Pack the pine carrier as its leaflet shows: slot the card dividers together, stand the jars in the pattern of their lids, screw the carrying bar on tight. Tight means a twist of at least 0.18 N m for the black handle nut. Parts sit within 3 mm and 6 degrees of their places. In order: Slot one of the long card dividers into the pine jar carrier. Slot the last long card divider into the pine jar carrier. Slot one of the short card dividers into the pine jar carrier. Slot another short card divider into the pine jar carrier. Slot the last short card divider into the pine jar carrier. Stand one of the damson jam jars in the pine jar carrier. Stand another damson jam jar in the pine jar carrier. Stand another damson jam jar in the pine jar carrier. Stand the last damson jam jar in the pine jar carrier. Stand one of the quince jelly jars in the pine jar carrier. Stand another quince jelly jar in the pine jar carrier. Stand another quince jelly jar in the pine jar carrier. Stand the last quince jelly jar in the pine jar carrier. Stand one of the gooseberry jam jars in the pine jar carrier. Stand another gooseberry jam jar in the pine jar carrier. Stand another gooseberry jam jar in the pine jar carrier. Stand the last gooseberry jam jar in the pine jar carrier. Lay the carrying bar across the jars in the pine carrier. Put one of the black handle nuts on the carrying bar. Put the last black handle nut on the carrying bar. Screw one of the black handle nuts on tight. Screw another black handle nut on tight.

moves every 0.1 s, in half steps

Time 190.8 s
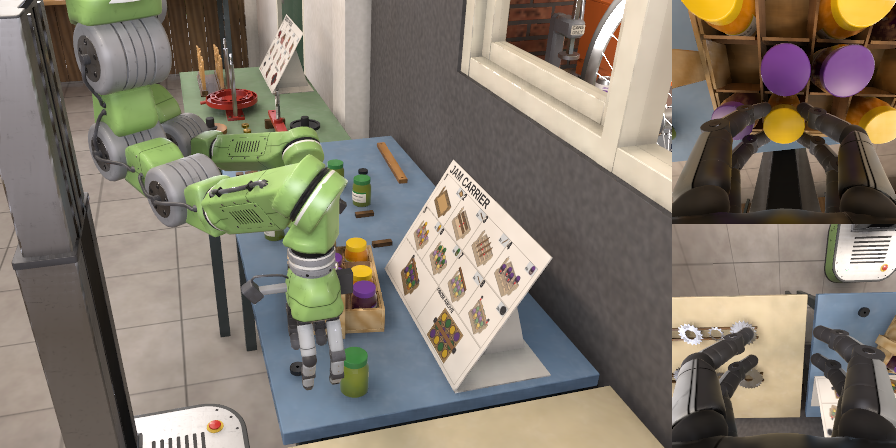C529 R490651427500600500475500597066t518459647i518541647m482541647r482459647e439612480 L479690554499600500508500400027t519521646i518478646m482479646r482521646e411634589

L497508501
L497502501
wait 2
Lt499494498i500509497m500509497r500491497
Lt500499500i500501500m500501500r500499500
Lt500501500i500499500m500499500r500501500
Lt500502500i500499500m500499500r500502500
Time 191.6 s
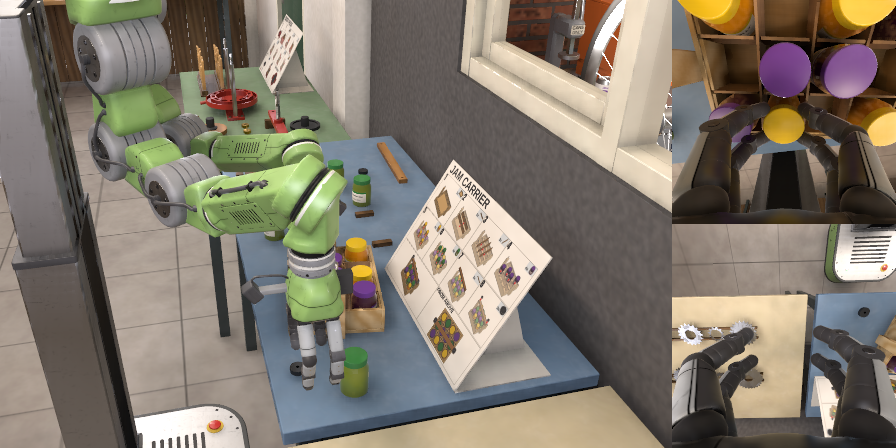C529 R490651427500600500475500597066t518459647i518541647m482541647r482459647e439612480 L479690554500600500508500400031t519523646i518476646m482477647r482523646e411634589

Lt500502500i500498500m500498500r500502500
L496496503t500503500i500498500m500498500r500503500
L496476503t500509500i500491500m500491500r500509500
L498454504t499513500i500483500m500486500r500513500
L496444512t499514500i500484500m500485500r500514500
L491446522i500490500m500490500
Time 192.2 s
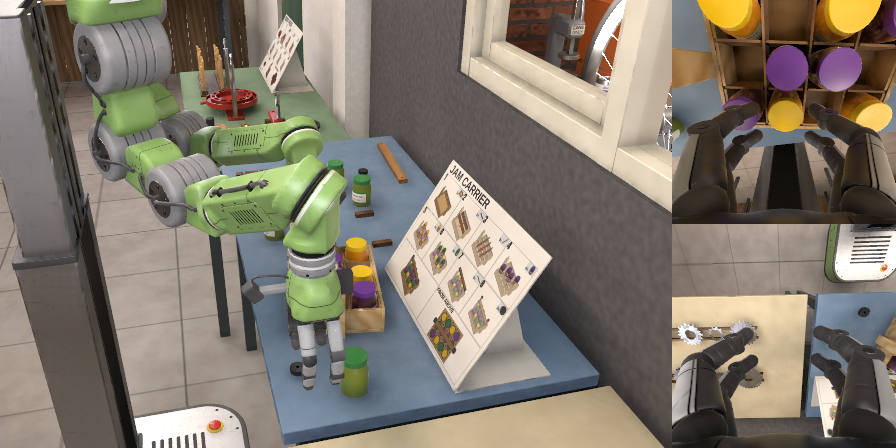C529 R490651427500600500475500597066t518459647i518541647m482541647r482459647e439612480 L479682555500600500508500400058t519536647i518462647m482464647r482536647e411632589

L488456539500496500500i500497500
L484468555502488501500
L480478573502476501500
L478482585500466500500
L480484590500462500500
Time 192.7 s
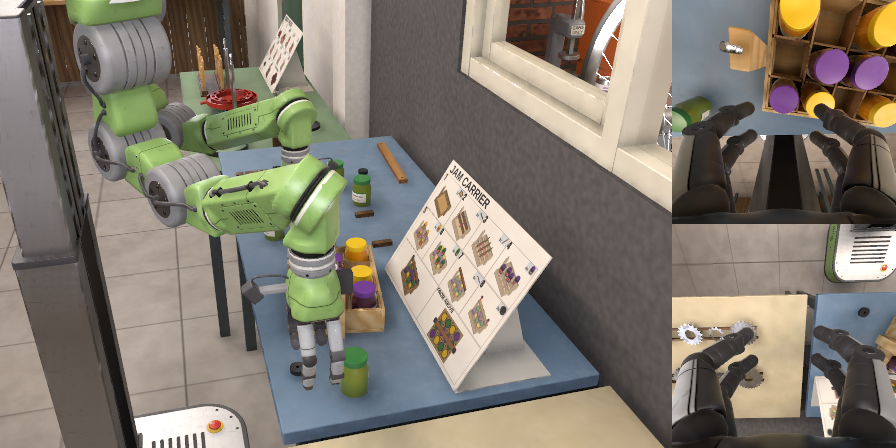C529 R490651427500600500475500597066t518459647i518541647m482541647r482459647e439612480 L475674571501600500524499403066t518541647i518459647m482459647r482540646e404630595

L483486592502462501500
L487490594502462501500
L494494593502462501500
L503498593502460501500
L511502595502460501500
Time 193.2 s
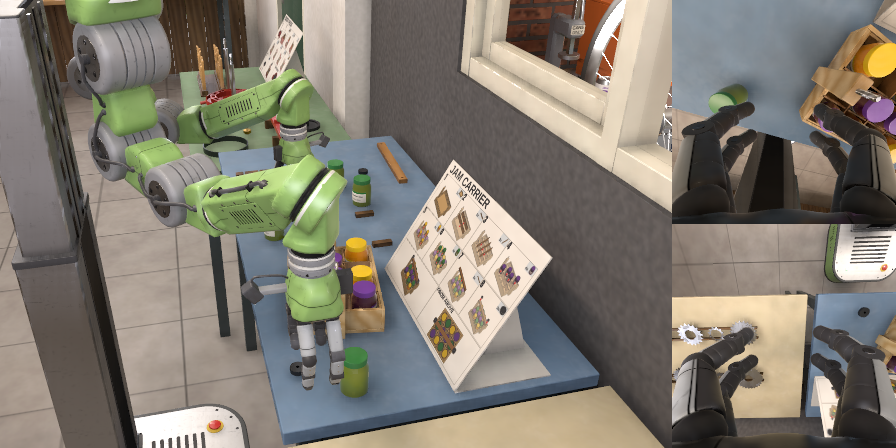C529 R490651427500600500475500597066t518459647i518541647m482541647r482459647e439612480 L474672595500600499556499417066t518541647i518459647m482459647r482540646e399629599

L518506594502462501500
L522506591502462501500
L523506589503460499500
L523506589503462499500
L519506588502462501500
